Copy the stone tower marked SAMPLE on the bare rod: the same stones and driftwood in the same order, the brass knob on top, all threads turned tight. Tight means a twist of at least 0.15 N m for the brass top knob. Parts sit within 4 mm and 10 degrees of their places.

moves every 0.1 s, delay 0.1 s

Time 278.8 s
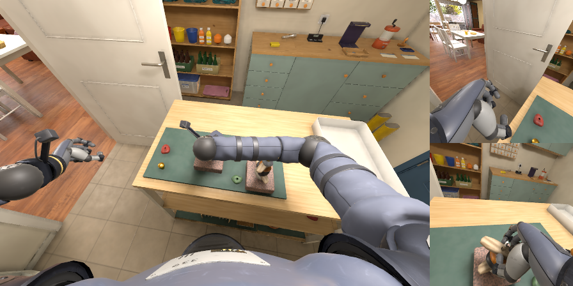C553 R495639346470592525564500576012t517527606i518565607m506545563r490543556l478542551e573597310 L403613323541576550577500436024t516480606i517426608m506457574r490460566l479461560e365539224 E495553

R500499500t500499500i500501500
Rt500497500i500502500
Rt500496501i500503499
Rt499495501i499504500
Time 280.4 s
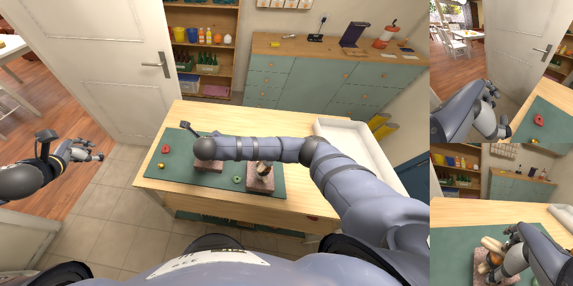C553 R495638346470592525564500576069t517490624i515604624m506543574r490541564l479539558e573597310 L403613323541576550577500436024t516480606i517426608m506457574r490460566l479461560e365539224 E495553

Rl500500501
Ri500503499r500499501
R502496499500499500500t500511501i500494500
R506486498500498501500t499517502i500488501
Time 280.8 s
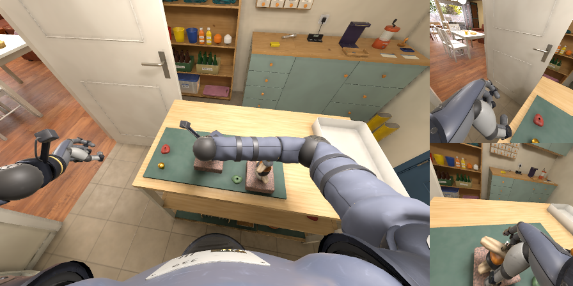C553 R495638346470592525564500576071t515487623i515602625m506544574r490541566l479539560e573597310 L403613323541576550577500436024t516480606i517426608m506457574r490460566l479461560e365539224 E495553

R510479499500494501500t499516501i500487501
R515479502499484501500t500503500i500498500
R521483505499476502500t500506500i500494500m500500499r500500499l500500499e550477494
R525489507499473502500t500503500i500497500m500500501r500500501l501500500e556475488
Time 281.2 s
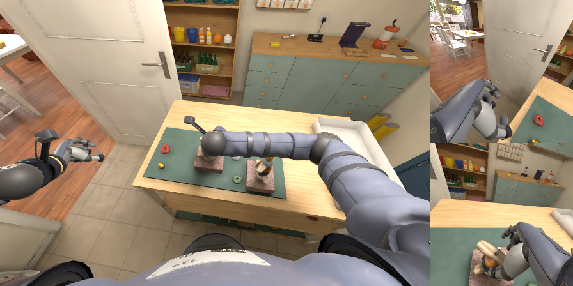C553 R499631346467592521554501584049t515504625i515591626m506544574r490540566l479539560e582592310 L403613323541576550577500436024t516480606i517426608m506457574r490460566l479461560e365539224 E495553

R527495509500473502500m500500501e554478481
R527502511500473503500t500503500i500498500m500500501r500500501e549480477
R525507511499473503500t501511500i501490500m500500497r500500498l500500498
R524511511499473502500t501500500i500501500m500500499r500500499l499500500
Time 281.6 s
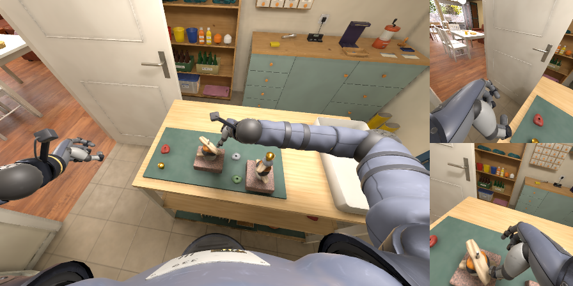C553 R510628349458591505516502599044t515507625i515587626m506543575r490540567l479539560e604582303 L403613323541576550577500436024t516480606i517426608m506457574r490460566l479461560e365539224 E495553

R523513511500474502500t500498500i500501500
R522515511499474503500r500500501l500500501
R521516510499475503500m500500501e508478499
R518514510500479503500e501483504
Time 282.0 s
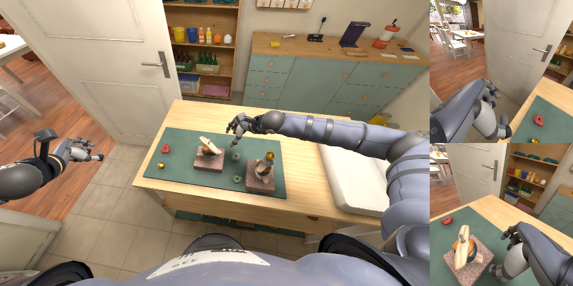C553 R520634353458589486476504597042t515508625i515586626m506543574r490540566l478539559e615575296 L403613323541576550577500436024t516480606i517426608m506457574r490460566l479461560e365539224 E495553

R515513510501482502500
R514515508500481501500e495513501
R513516507500479501500e492526499
R513519506500477502500e487529501
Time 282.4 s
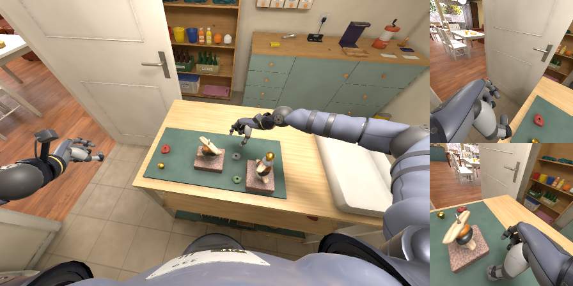C553 R527640357461588473447503585043t515507625i515586626m506543574r490540566l479539560e615574297 L403613323541576550577500436024t516480606i517426608m506457574r490460566l479461560e365539224 E495553

R512522504500475502500
R509524502500475502500
R504523500500482502500
R500519498500490501500
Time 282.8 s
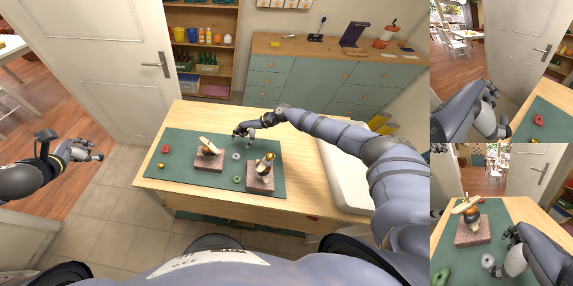C553 R532650358471587460420501561043t515507625i515586626m506543574r490540566l479539560e606585300 L403613323541576550577500436024t516480606i517426608m506457574r490460566l479461560e364539224 E495553

R500511497
R501503499501499500500
hold
R500500500500500500500
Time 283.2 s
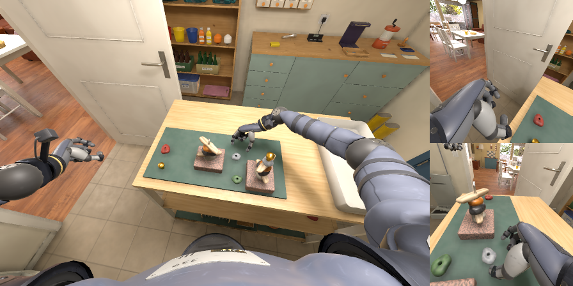C553 R533655357473587458415500553043t515507625i515586626m506543574r490540566l479539560e602589301 L403613323541576550577500436024t516480606i517426608m506457574r490460566l479461560e365539224 E495553

hold
hold
R499505497
R497511494
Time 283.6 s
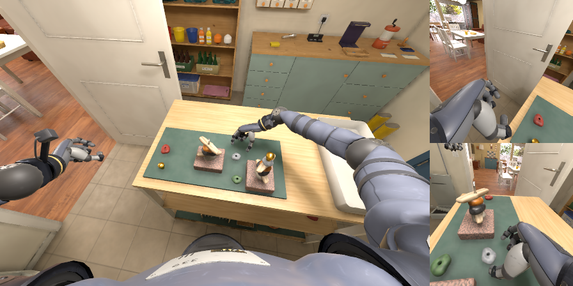C553 R533655357473587458415500553043t515507625i515586626m506543574r490540566l479539560e602589301 L403613323541576550577500436024t516480606i517426608m506457574r490460566l479461560e365539224 E495553

R495517491
R494520490t500503500i500498500
R494520490500499500500t500504500i500497500
R495517492
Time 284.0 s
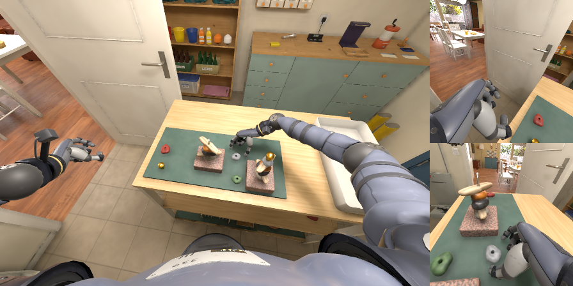C553 R531662354473587458415500553042t515507625i515586626m506543574r490540566l479539560e601592300 L403613323541576550577500436024t516480606i517426608m506457574r490460566l479461560e365539224 E495553

R497512494t500503500i500496500
R498508496t500503500e499501500
R499504498t500503500i500496500
Rt500503500i500495500
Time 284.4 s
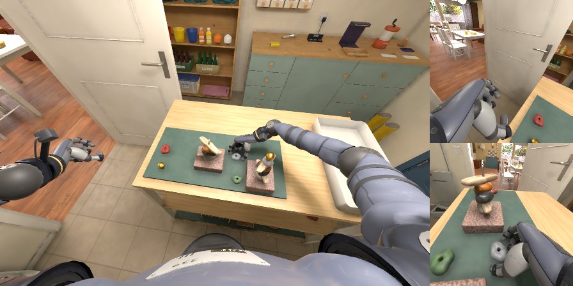C553 R529668351474587457415500552036t515512625i515581626m506543574r490540566l479539560e600595299 L403613323541576550577500436024t516480606i517426608m506457574r490460566l479461560e365539224 E495553

R500500500t500503500
Rt500504500i500495500
Rt500504500i500494500
Rt500504500i500494500
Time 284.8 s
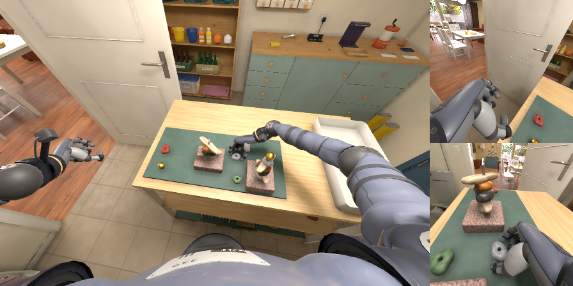C553 R529668351474587458415500552030t515515625i515576626m506543574r490540566l479539560e600595299 L403613323541576550577500436024t516480606i517426608m506457574r490460566l479461560e365539224 E495553

Rt500504500i500494500
Rt500505500i500493500
Rt500501499i500496499
Rt501507499i501491498m500500499r500500499l500500499
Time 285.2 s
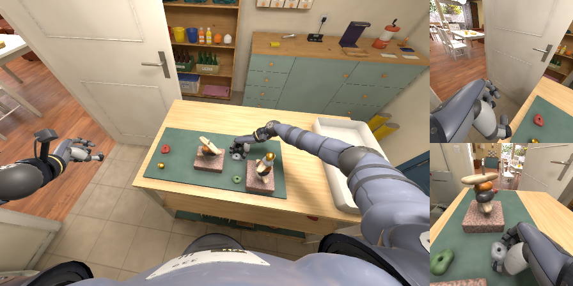C553 R529668351474587458415500552024t515519625i515571626m506543574r490540566l479539560e600595299 L403613323541576550577500436024t516480606i517426608m506457574r490460566l479461560e365539224 E495553

Rt501513497i502486496m500500497r500500497l501500497
Rt501518497i502484496
R500498500500501500500m500500497r500500497
R499487500500505500500m500500497r500500497l501500497
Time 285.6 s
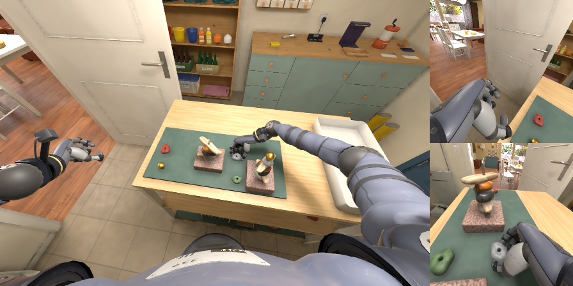C553 R529668351474587458415500552022t515519624i516569625m506544572r490540563l479539557e600595299 L403613323541576550577500436024t516480606i517426608m506457574r490460566l479461560e365539224 E495553

R497473499500510500500m500500497
R493458498500517500500t502517497m500500497r500500497
R488449497500523500500m500500497r500500497l500500498e531461494
R485452496500522500500e523459499
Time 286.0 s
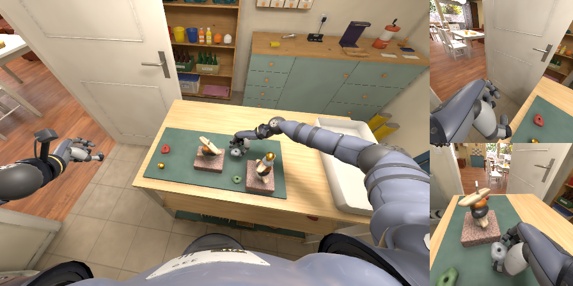C553 R526654351466587464427500569022t514520624i516569626m506544568r491540560l480539554e608589296 L403613323541576550577500436024t516480606i517426608m506457574r490460566l479461560e365539224 E495553

R485461495499519501500i502484496m500500497r500501497l500501498e513463503
R484466496499517501500e508470503
R478461496499515501500e503482503
R471455494499514500500m500501498r499501499l500501499e497490506
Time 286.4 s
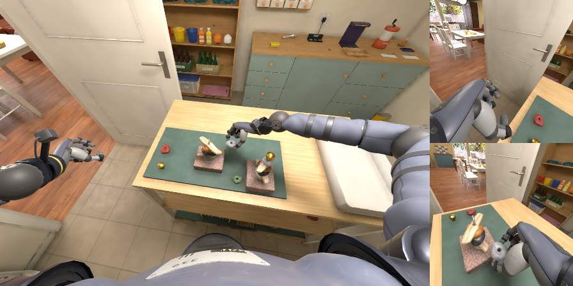C553 R519636349457587475449500586022t514520624i516569626m506544565r491541557l479540552e615572297 L403613323541576550577500436024t516480606i517426608m506457574r490460566l479461560e365539224 E495553

R463455494500509500500e487492514
R457461494e480492520
R462479495500501500500t503517497r500502499l500501499
R472498497
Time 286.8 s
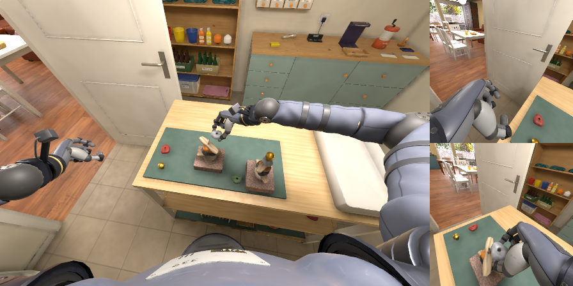C553 R502619347454587480459499591023t514520624i516569626m506545563r490541557l479541551e610568303 L403613323541576550577500436024t516480606i517426608m506457574r490460566l479461560e365539224 E495553

R485506498
hold
hold
R500499500
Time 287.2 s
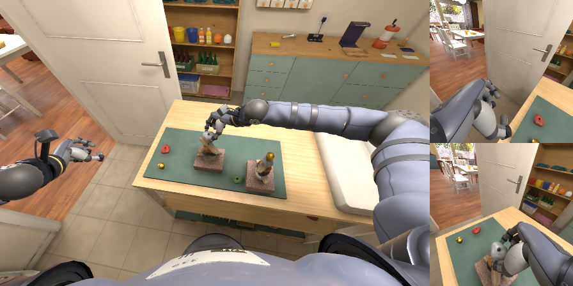C553 R496620346454587480459500591023t515520625i516569626m506545563r490543556l478542551e605570306 L403613323541576550577500436024t516480606i517426608m506457574r490460566l479461560e365539224 E495553

R499500500
R499503500
R500506500
R501508500
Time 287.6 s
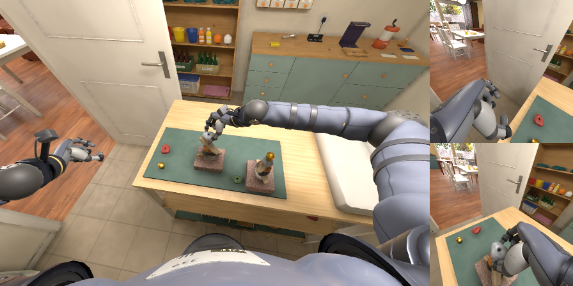C553 R496621346454587480459500591023t515520625i516569626m506545563r490543556l478542551e605570306 L403613323541576550577500436024t516480606i517426608m506457574r490460566l479461560e365539224 E495553

R501508499
R501507499
R500508500
R500511500
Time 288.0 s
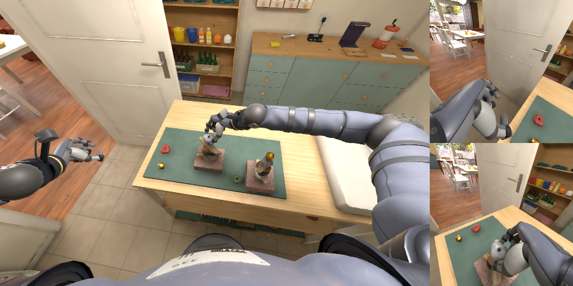C553 R496624346454587480459500591023t515520625i516569626m506545563r490543556l478542551e604572306 L403613323541576550577500436024t516480606i517426608m506457574r490460566l479461560e365539224 E495553

R500513500
R501512500
R501510500
R500506500
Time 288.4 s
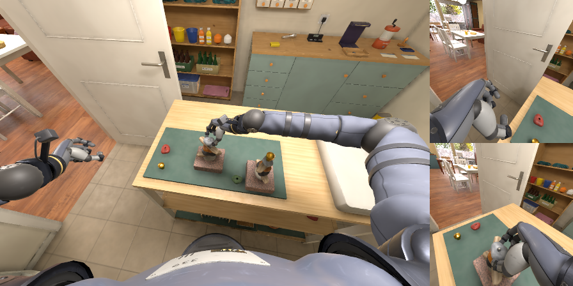C553 R497630346454587480459500591023t515520625i516569626m506545563r490543556l478542551e604575306 L403613323541576550577500436024t516480606i517426608m506457574r490460566l479461560e365539224 E495553

R500504500t501514497i501486497
R500501500t500506499i500494499
Rt500499500i500501500
R500499500t500498500i501502500
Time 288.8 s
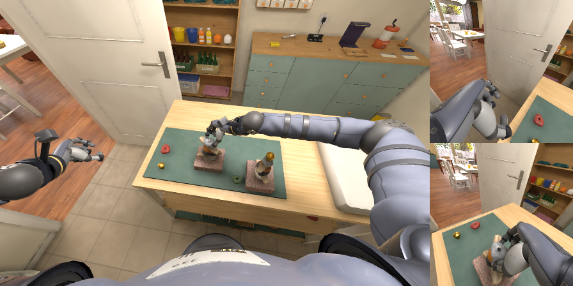C553 R496631346454587480459500591023t515519624i515570626m506545563r490543556l478542551e604576306 L403613323541576550577500436024t516480606i517426608m506457574r490460566l479461560e365539224 E495553

Rt500497500i501503500
Rt500496500i500503500
Rt500493500i500509500m500499504r500499504l500499503
Rt500496500m500500506
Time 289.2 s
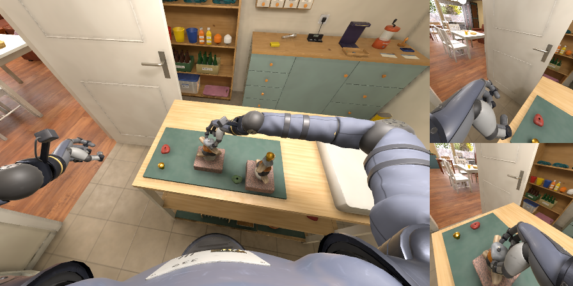C553 R496631346454587480459500591029t515515625i516574626m506545563r490543556l478542551e603576306 L403613323541576550577500436024t516480606i517426608m506457574r490460566l479461560e365539224 E495553

Ri500506500m500500506r500498507l501498506
Rm500500506l500499503
R502495500m500499505r500500503
R505487502r500500502l500500502
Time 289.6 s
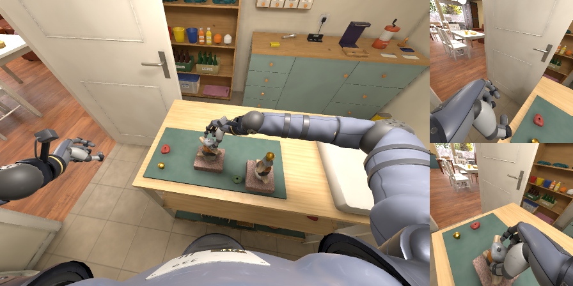C553 R496631346454587480459500591035t515512625i516581626m506544571r490541563l478540556e603576306 L403613323541576550577500436024t516480606i517426608m506457574r490460566l479461560e365539224 E495553

R509476504m500500502r500500502e507482500
R513466505e512474498
R512470504m500500501r500500502l500500502e510480497
R506485502i499500500r500499501
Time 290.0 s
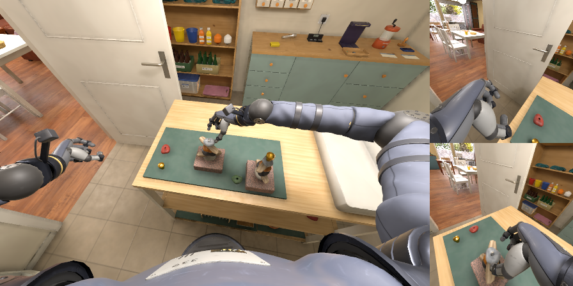C553 R501619348454587480459499591035t515512625i516581626m506544574r490541565l478540558e607569305 L403613323541576550577500436024t516480606i517426608m506457574r490460566l479461560e365539224 E495553

hold
hold
hold
Ri501501500m500500501
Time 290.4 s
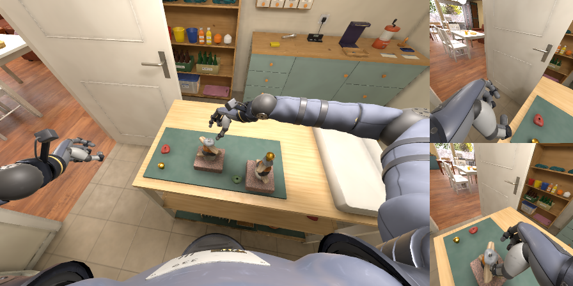C553 R502617348454587480459500591035t515512625i515581626m506543574r490540566l478540559e608567304 L403613323541576550577500436024t516480606i517426608m506457574r490460566l479461560e365539224 E495553

Rt500495501i502507501m499501512
Rt500486501i505516501m498510532
Rt500480500i506518500m499538547
Rt500481498i506517498m501560538
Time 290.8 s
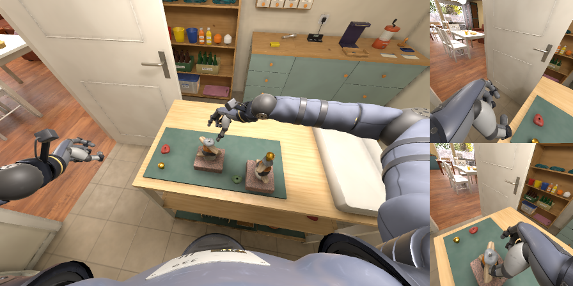C553 R502617348454587480459500591052t515503626i518593627m505546596r490540566l478540559e608567305 L403613323541576550577500436024t516480606i517426608m506457574r490460566l479461560e365539224 E495553

Ri505510498m502545520
Rm502527502
Rm500512499
Rm500508499
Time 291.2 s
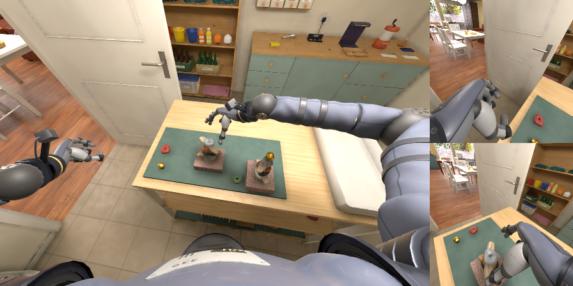C553 R502617348454587480459500591096t515488623i524606624m506600626r490540566l478540559e608567305 L403613323541576550577500436024t516480606i517426608m506457574r490460566l479461560e365539224 E495553

hold
R499497500t500510501i500494501m500493500
R494490501t500516501i500487501m500488500
R484489500501498498500t500515501i500489500m500488500
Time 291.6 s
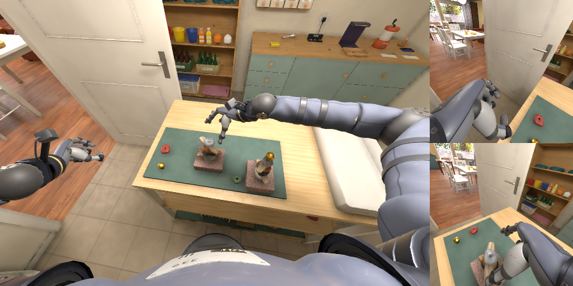C553 R501616348454587480459500591093t515493624i524600626m506602625r490540566l478540559e608567305 L403613323541576550577500436024t516480606i517426608m506457574r490460566l479461560e365539224 E495553

R465502496505491495500t500512500m500488500
R449515492508485492500t500512500i500493499m500488500
R444523490509484490500t500507500i500489500m500488500e448505526
R445525489509484490500t500506500i500488500m500495500e445505522
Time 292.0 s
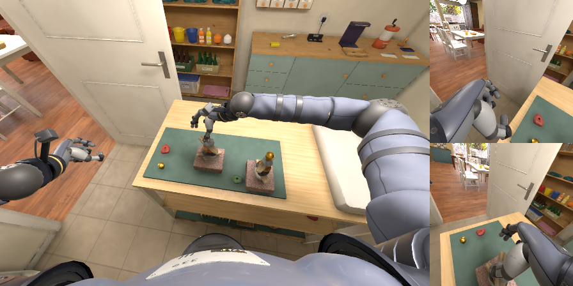C553 R484619346465592481445497583063t515510624i524589625m506586625r490540566l478540559e595567313 L403613323541576550577500436024t516480606i517426608m506457574r490460566l479461560e364539224 E495553

R446526489510483491500i500495500m500495500e443506517
R448527489510483491500t500501500i500501500m500499500e440504513
R449528488509484491500t500506500i500499500m500496500r500500499l501500499
R449530489509484491500t500499500i500499500m500499500r500500501l501500500
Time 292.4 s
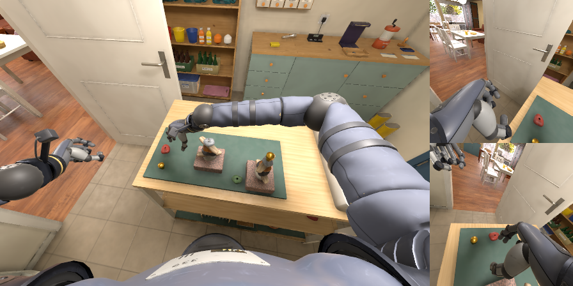C553 R461631341484598487425496566053t515513624i524582626m506581625r490540566l478540559e570569321 L403613323541576550577500436024t516480606i517426608m506457574r490460566l479461560e365539224 E495553

R449532489510483491500t500505500i500495500m500497500r500500499
R454532490509485492500t500498500i500499500m501500500r500500501e443516490
R468528493506491495500m501500500e462527486
R483522496503496498500m500501500e480529487
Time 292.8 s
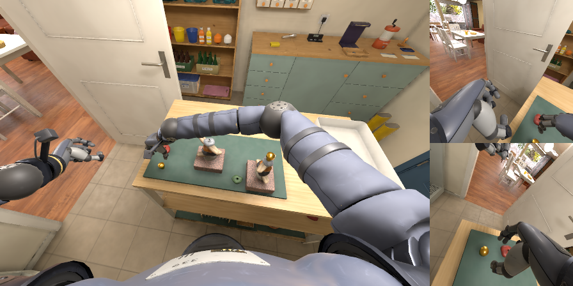C553 R441645337499600498411500546048t515516624i524579626m507579625r490540566l479540559e543574319 L403613323541576550577500436024t516480606i517426608m506457574r490460566l479461560e365539224 E495553

R495512499e493517493
R500504500501499500500e498505498
Re500500500
hold
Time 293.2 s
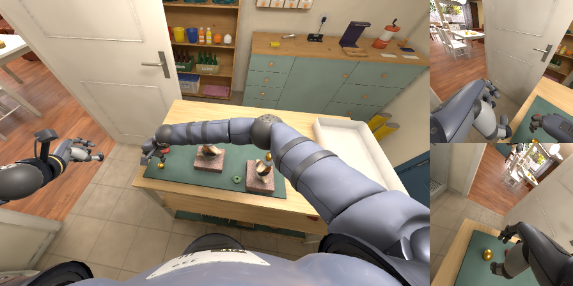C553 R438650337501600500410500543051t515514624i524579625m506580625r490540566l479540559e537582316 L403613323541576550577500436024t516480606i517426608m506457574r490460566l479461560e364539224 E495553

hold
hold
R501505500e501508497
R502512500e501514495
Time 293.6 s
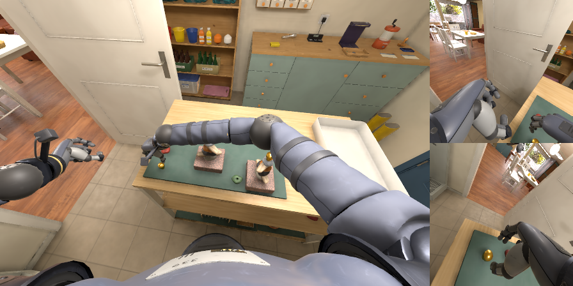C553 R438650337500600500410500543051t515514624i524579625m506580625r490540566l479540559e537582316 L403613323541576550577500436024t516480606i517426608m506457574r490460566l479461560e365539224 E495553

R501519500e501520491
R500523500t500504500i500496500m500496500e499523489
R500523499t500505500i500495500m500495500e498523488
R500519500t500505500i500495500m500495500e498520488
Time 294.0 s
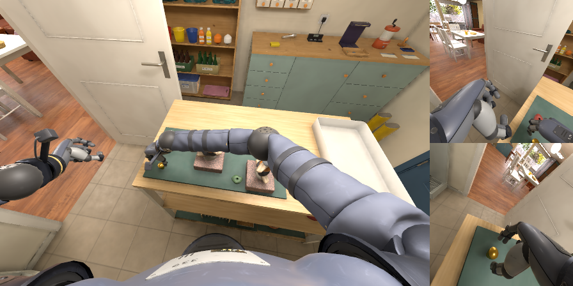C553 R438658337500600500410500543047t515516624i524578626m506578625r490540566l479540559e537590312 L403613323541576550577500436024t516480606i517426608m506457574r490460566l479461560e365539224 E495553

R501514500t500504500i500495500m500495500
R501509500t500504500i500495500m500495500
R500505500t500504500i500495500m500495500
Rt500504500i500494500m500495500
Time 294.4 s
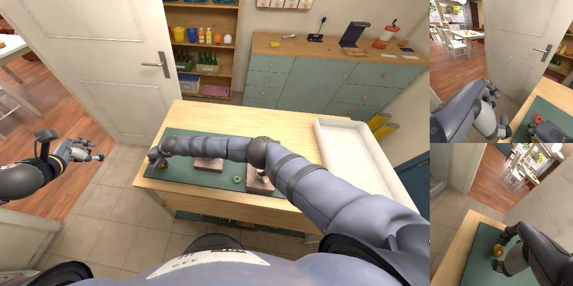C553 R438664337500600500410500543036t515521624i524571626m506571625r490540566l479540559e536596309 L403613323541576550577500436024t516480606i517426608m506457574r490460566l479461560e365539224 E495553

Rt500504500i500494500m500495500
Rt500504500i500494500m500495500
Rt500505500i500494500m500495500
Rt499500500i500499500m500495500
